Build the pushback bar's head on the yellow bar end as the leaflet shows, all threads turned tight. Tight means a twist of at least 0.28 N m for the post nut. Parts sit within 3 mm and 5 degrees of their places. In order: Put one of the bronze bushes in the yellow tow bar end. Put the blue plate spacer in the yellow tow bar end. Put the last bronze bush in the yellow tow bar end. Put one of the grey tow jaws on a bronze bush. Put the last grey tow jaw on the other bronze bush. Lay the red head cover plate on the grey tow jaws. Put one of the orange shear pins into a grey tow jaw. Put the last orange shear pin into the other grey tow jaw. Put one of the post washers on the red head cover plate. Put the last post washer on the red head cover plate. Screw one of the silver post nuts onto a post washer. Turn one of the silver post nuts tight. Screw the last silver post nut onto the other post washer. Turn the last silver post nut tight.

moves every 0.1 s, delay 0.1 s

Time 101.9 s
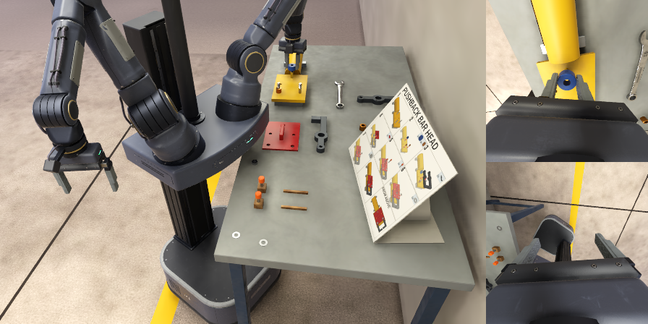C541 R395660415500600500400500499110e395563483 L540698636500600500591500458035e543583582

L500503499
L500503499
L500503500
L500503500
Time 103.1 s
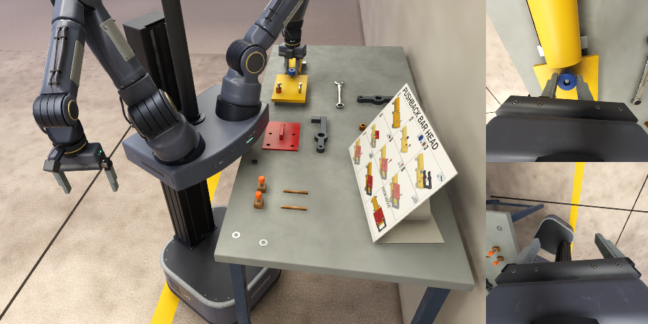C541 R395660415500600500400500499110e395563483 L540704636500600500591500458035e545587584

L500505499
L500504500
L499504500
L499504499
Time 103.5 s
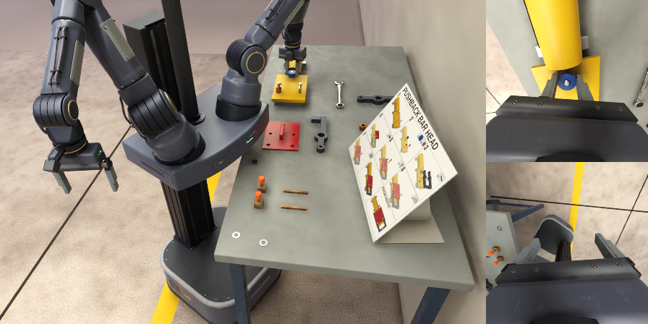C541 R395660415500600500400500499110e395563483 L540707636500600500591500458035e546588585

L500503499
L500502500
L500501500
hold
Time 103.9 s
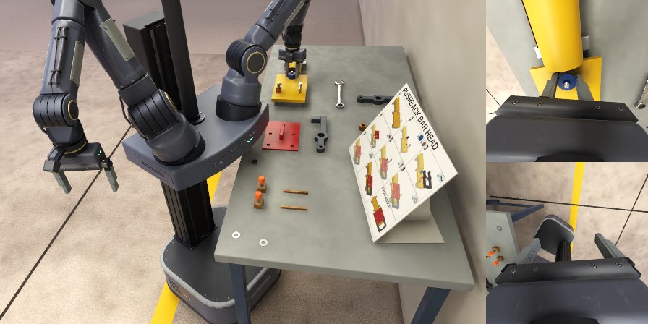C541 R395660415500600500400500499110e395563483 L540708636500600500591500458035e546589586

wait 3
L500499498
hold
hold
L500499498500500500530
hold
hold
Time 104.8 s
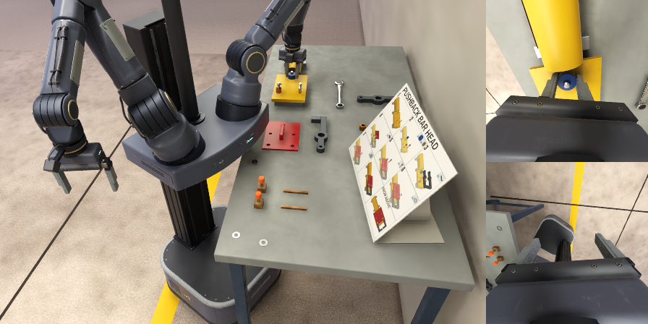C541 R395660415500600500400500499110e395563483 L540709635500600500591500458035e547589586

hold
hold
hold
L499500500
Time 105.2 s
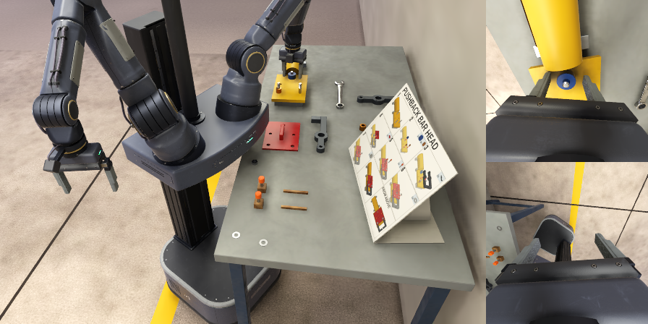C541 R395660415500600500400500499110e395563483 L540708635500600500591500458065e547589586

hold
L499498500
L500487499
L500475499
L500464499
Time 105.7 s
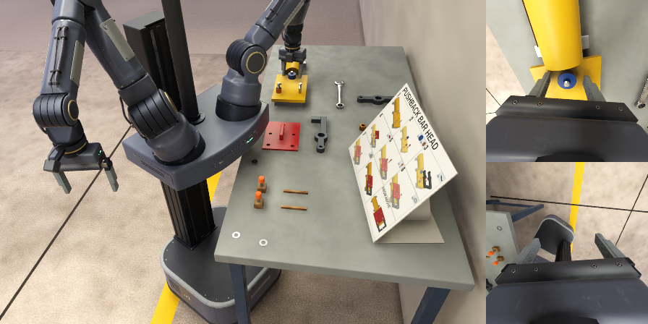C541 R395660415500600500400500499110e395564483 L540707635500600500591500458065e546588585

L501459496500502500500
L509467486500507500500
L518481473500512500500
L527494461500519500500
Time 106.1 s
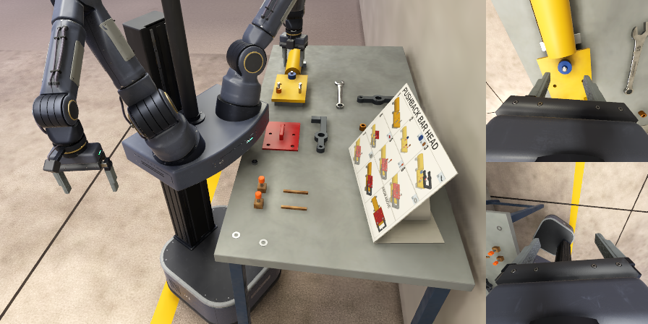C541 R395660415500600500400500499110e395563483 L541691632500600500589500454065e540577577

L534502451500526500500
L535508448500531501500
L535510449500534500500
L535511449500536500500
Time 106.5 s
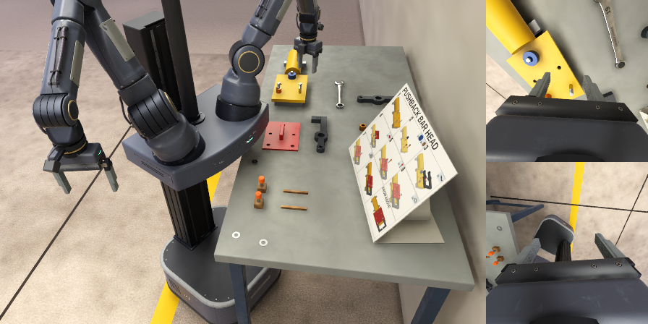C541 R395660414500600500400500499110e395564483 L555691613500600500566500425065e536571568

L535511450500537500500e511503484
L534511450499538500500
L533511451499537500500
L534511451500537500500
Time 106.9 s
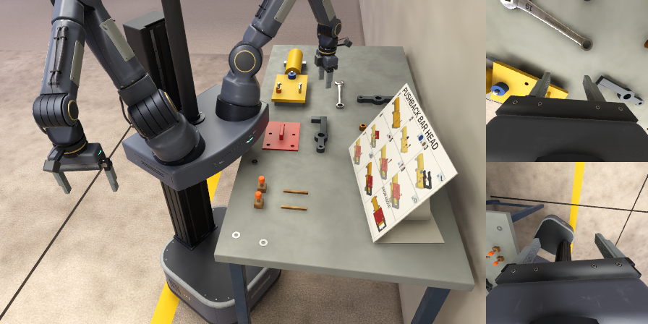C541 R395660414500600500400500499110e395563483 L571696592500600500516500401065e540572562

L535511450500537499500
L534511451500534499500
L534512450500532500500
L534511451500528500500
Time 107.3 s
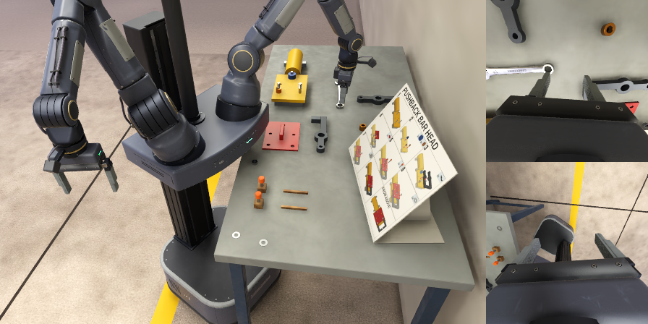C541 R395660414500600500400500499110e395563483 L586701570500600500462500408065e548577555

L532510453499524500500
L525508463499517500500
L515505477500509499500
L507502488500504499500
